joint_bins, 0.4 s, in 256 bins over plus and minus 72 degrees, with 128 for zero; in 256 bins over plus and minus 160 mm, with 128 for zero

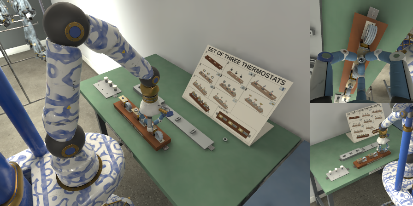R joints -4 11 8 131 -2 38 -164, 379 67 913, 0 0 -100, -100 4 0, 22, tips 0 -19 132, 16 9 132, -17 10 133. Torso joints 512. Base. Camera 124 -490 1559, 34 68 -65, 89 -46 -2

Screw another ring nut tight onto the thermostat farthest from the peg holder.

127 128 127 128 128 128 138 0 128 131 128 126 127 128 131 126 128 128 128 128 128
